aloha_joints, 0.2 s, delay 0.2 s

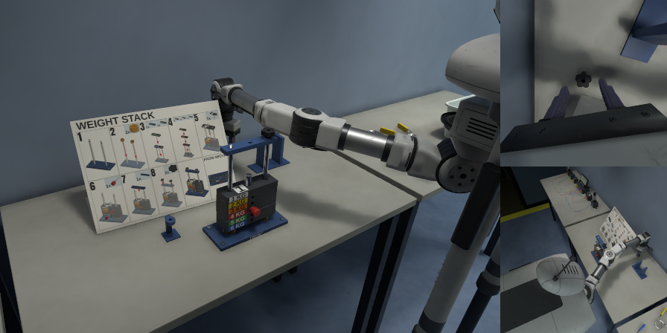R joints -39 94 94 39 85 90 63, 904 235 57, 1 0 -100, -88 -47 -1, 56. Torso joints 621. Base. Camera -93 843 652, 70 -52 -49, -57 -82 4
[-0.676, 1.637, 1.637, 0.672, 1.482, 1.573, 1.092, 0.50, 0.621, 0.000, 0.000, 0.000]

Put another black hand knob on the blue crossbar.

[-0.681, 1.590, 1.654, 0.685, 1.499, 1.521, 1.081, 0.50, 0.621, 0.000, 0.000, 0.000]
